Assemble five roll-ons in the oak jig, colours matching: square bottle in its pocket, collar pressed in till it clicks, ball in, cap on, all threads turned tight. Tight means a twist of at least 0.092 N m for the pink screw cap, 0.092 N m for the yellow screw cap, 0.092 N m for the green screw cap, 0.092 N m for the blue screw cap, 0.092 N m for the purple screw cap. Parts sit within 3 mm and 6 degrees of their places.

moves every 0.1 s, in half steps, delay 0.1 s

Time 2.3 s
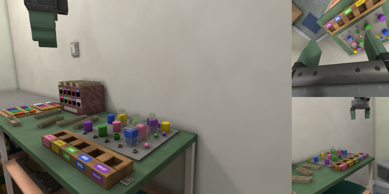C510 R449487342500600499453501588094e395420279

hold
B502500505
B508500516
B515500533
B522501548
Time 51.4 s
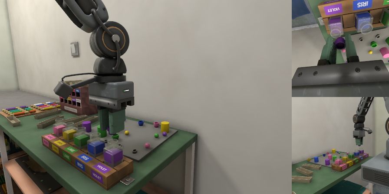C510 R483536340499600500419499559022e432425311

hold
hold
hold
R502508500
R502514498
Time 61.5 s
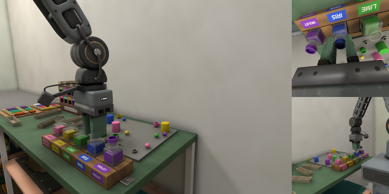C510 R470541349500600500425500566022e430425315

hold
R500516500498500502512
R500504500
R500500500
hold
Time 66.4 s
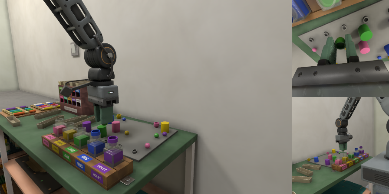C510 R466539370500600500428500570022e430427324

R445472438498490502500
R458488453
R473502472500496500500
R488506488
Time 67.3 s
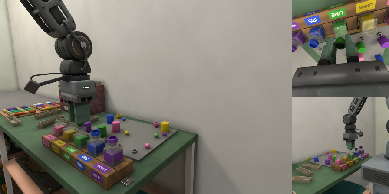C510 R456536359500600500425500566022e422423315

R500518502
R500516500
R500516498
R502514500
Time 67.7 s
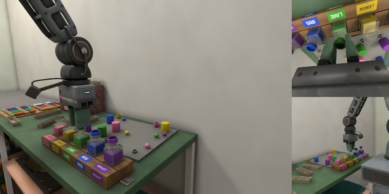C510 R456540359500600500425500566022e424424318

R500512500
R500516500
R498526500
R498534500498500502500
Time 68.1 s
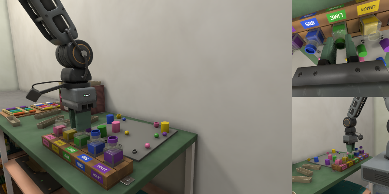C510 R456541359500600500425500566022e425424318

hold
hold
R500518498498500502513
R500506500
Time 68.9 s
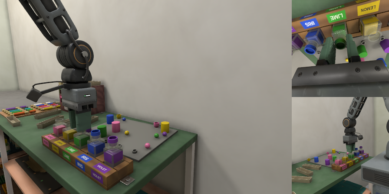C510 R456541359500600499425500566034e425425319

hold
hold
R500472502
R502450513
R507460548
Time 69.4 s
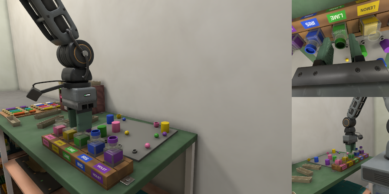C510 R456537360500600499425500566035e422423315

R514486584
R517504603500498500500
R517510603
R517512601502498500500
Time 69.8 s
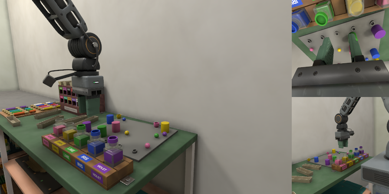C510 R459535378500600499424501565035e427428327

R517514603
R515514603502498500500
R515514601500496500500
R517516601500496500500
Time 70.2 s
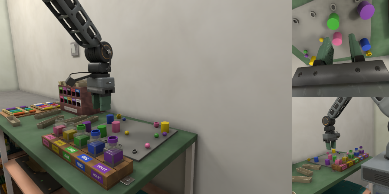C510 R462537401499600499423500564035e432438342

R517518601
R517518603502498498500
R517518601502498498500
R518520597502498500500
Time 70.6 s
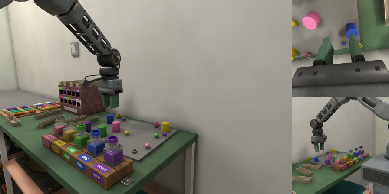C510 R466541423500600499422501562035e435454356

R517522591502498500500
R511522567
R506520540
R504512519
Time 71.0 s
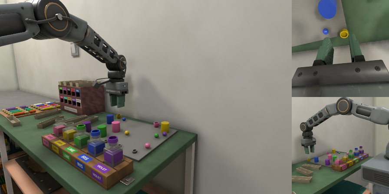C510 R468545440500600499421500562035e437472365

hold
hold
hold
hold
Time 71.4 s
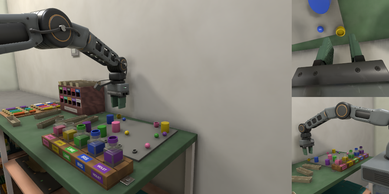C510 R469546441500600500421500562035e437474366

hold
R502500500
hold
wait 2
R500518500500498500500
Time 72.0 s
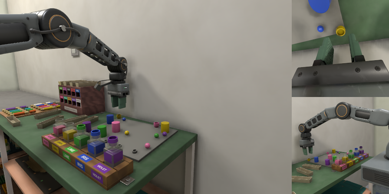C510 R469546441500600500421500562035e438474366

R498538500
R498548500
R500544500
R500532500
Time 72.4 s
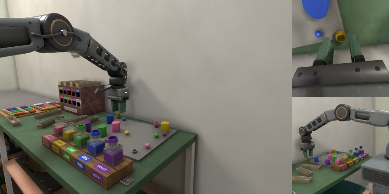C510 R469554441500600500421500561035e438479367

R500516500
hold
hold
R500500500500500500465
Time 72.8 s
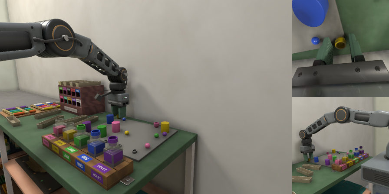C510 R469558441500600500421500561035e438480367

hold
hold
hold
hold
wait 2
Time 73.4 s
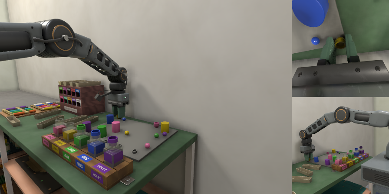C510 R468558441500600500421500561022e438480367

hold
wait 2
R500472500
R499446494
R490438469
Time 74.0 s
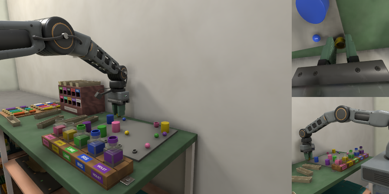C510 R468552441500600500421500561022e438476366

R479448441
R471460419
R469472410
R467480408
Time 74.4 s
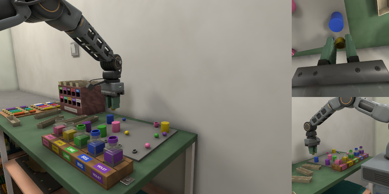C510 R463543425500600500421500561022e434453356

R467482408
R467484408
R467484408
R465486408
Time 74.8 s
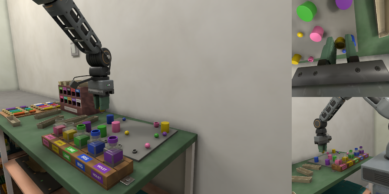C510 R456539405500600500421500561022e429437343

R465486406
R467486406
R467488408
R468490412
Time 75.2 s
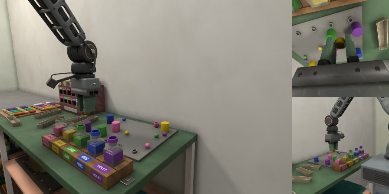C510 R448536384500600500421500561022e423427328

R471494419
R477502439
R487508463
R495506485
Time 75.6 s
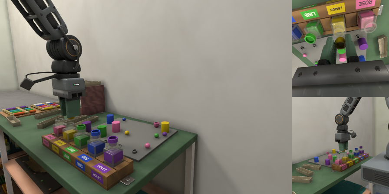C510 R444536370500600500421500561022e419423319

R499502496
hold
hold
R500508502
R500516502
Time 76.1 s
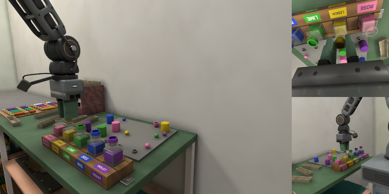C510 R443536370500600500421500561022e419424319

R500518500
R500516500
R500514500
R500512500
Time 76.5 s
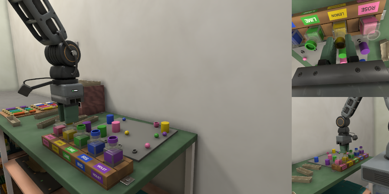C510 R443540370500600500421500561022e420425322

R500512500
R500516500
R500524500
R500532500
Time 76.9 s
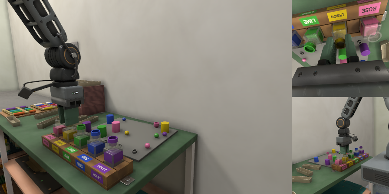C510 R443541370500600500421500561022e421425323

R500534500
hold
hold
R500518500498500500510
R500504500
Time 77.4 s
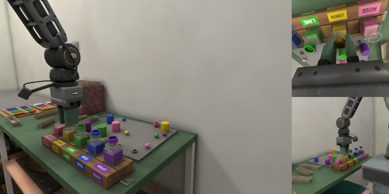C510 R443541370500600500421500561022e421425323

R500502500
R500500500
hold
hold
hold
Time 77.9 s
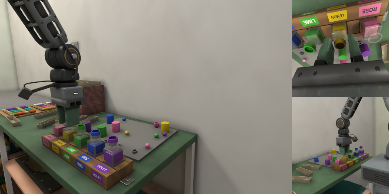C510 R443541370500600499421500561032e421425323

hold
R502474500
R509450506
R539460522
R572486540
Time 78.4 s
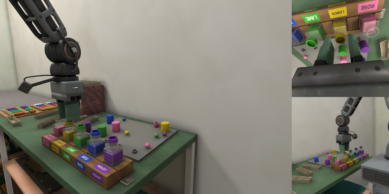C510 R445535371500600500421500561032e420424319

R588504550
R588508550
R586512549
R586514551
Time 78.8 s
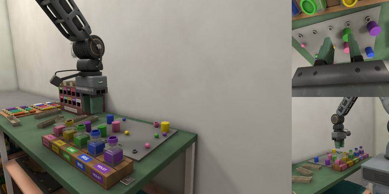C510 R463535382500600499421500561032e430430330

R586516551
R586516549
R586516549
R586516549
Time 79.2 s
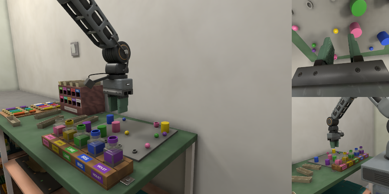C510 R482538393500600499421500561032e442441339

R586518549
R584518549
R582520549
R575522545
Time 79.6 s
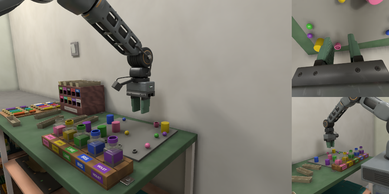C510 R501542404500600499421500561032e453457347

R555522533
R533520521
R515512509
hold
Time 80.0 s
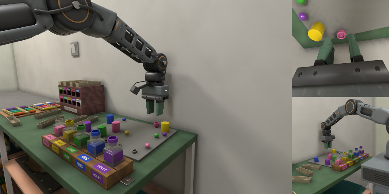C510 R511546410500600499421500561032e458469351

hold
hold
R498518502
R498536502
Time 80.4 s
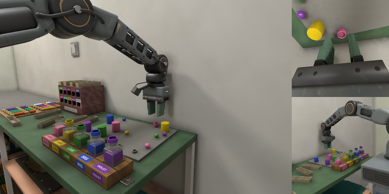C510 R511547410500600499421500561032e458470351

R498546502
R500544502
R500532500
R500516500
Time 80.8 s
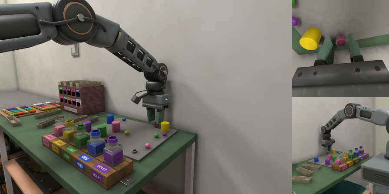C510 R511556410500600499421500561032e459474352

hold
R500502500
R500500500500502500468
hold
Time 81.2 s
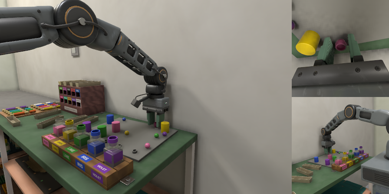C510 R511558410500600499421500561032e459475352

hold
hold
hold
hold
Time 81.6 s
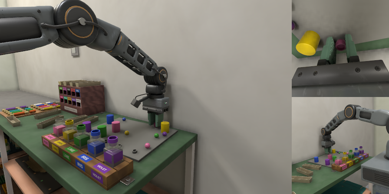C510 R511557410500600499421500562021e459475352

hold
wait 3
R498502498
hold
hold
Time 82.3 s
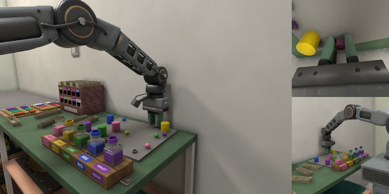C510 R511557410500600499421500562021e459474352

hold
R491476496
R475452491
R445446481
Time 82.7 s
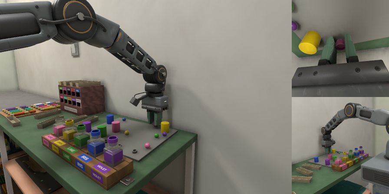C510 R508552409500600499421500562021e457468351

R418462470
R405470465
R401474462
R399476462500500502500
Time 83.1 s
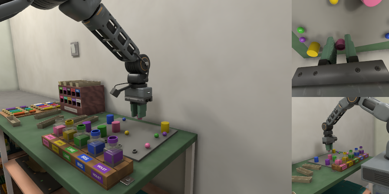C510 R486545401501600500421501562021e446449345

R399478464
R399480464
R399480462
R399480462
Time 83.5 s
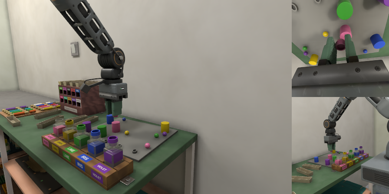C510 R467541393500600500421500562021e433436338

R401482464
R401484464
R399484464
R401484464
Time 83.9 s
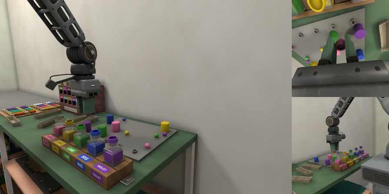C510 R445537385500600500421500562021e422428329

R408488468
R429498476
R456506485
R479506494
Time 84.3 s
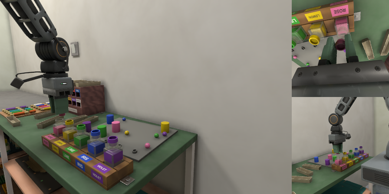C510 R430536379500600500421500562021e415424323

hold
hold
hold
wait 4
R500506500
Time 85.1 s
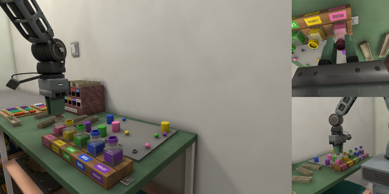C510 R429536379500600500421500562021e415424323

R502514500500498500500
R502518500
R500516500
R500514500
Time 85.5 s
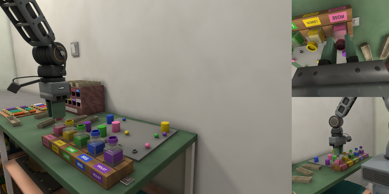C510 R429539379500600499421500561021e416425325

R500512500
R500512500
R500516500
R500524498
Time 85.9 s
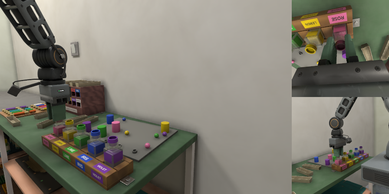C510 R429541379500600500421500561021e416426327

R500532498
hold
R498532500
hold
